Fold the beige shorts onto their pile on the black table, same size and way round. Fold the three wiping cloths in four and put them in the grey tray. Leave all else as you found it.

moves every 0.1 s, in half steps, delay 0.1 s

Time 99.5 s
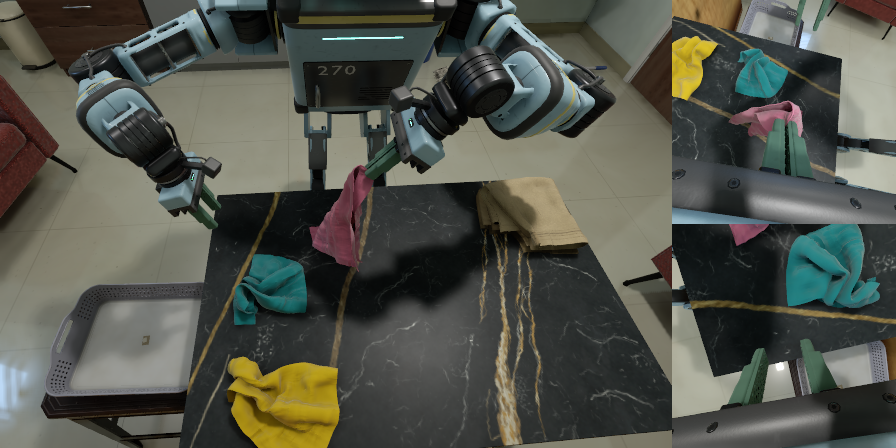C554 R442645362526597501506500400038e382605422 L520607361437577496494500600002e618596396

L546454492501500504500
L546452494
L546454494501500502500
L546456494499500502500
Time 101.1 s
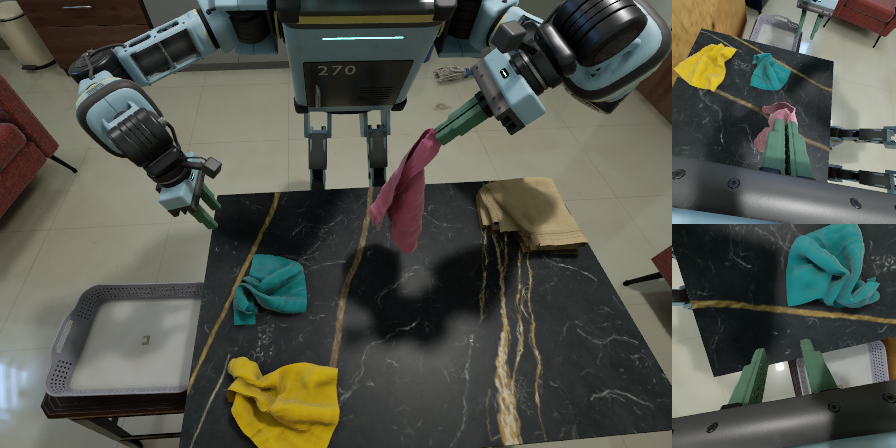C554 R442645362526597501506500400038e382605422 L542587358433574496493500600002e628589402

hold
hold
hold
hold
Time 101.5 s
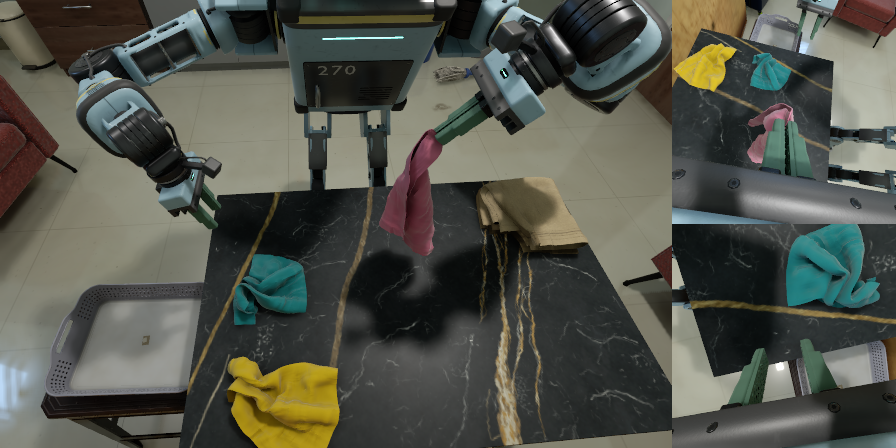C554 R442645362526597501507500400038e382605422 L542587358433574496493500600002e628589402

hold
hold
hold
hold
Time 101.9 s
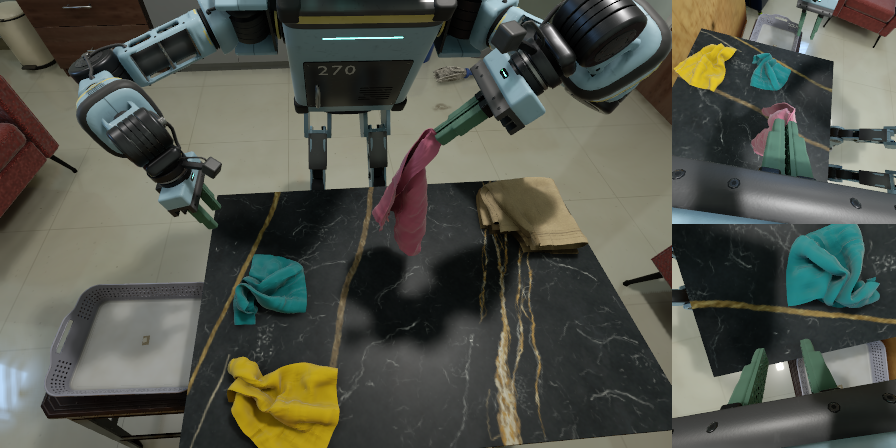C554 R442645362526597501507500400038e382605422 L542587358433574496493500600002e628589402

hold
hold
hold
hold
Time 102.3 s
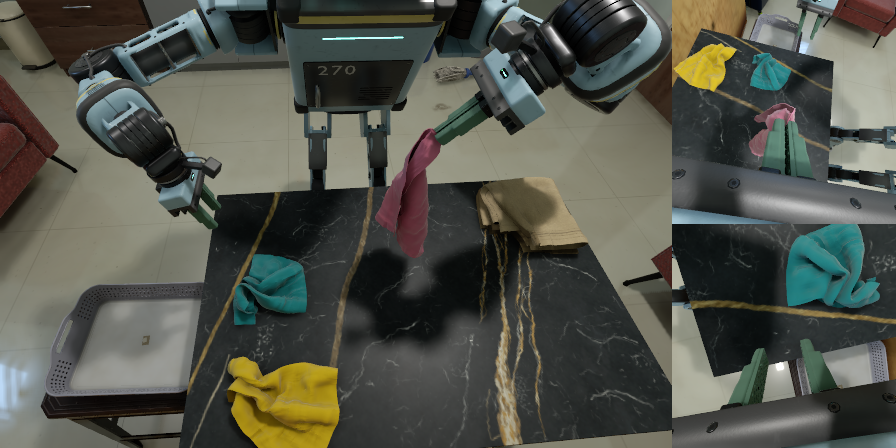C554 R442645362526597501506500400038e382605422 L542587358433574496493500600002e628589402

hold
hold
hold
hold
